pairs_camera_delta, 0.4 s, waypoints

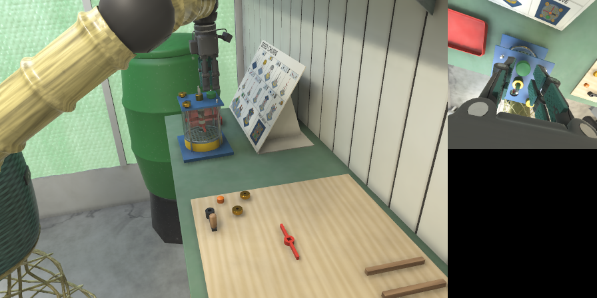R -44 -207 1100, 6 88 48, 24 45 -86, 35. Base. Camera 555, -6 -88 -47

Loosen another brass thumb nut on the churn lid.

position x=-33 y=-27 z=-5 rotation rx=+1.0 ry=+18.9 rz=+10.3 | base forward=+0 left=+0 turn_left=+0.0
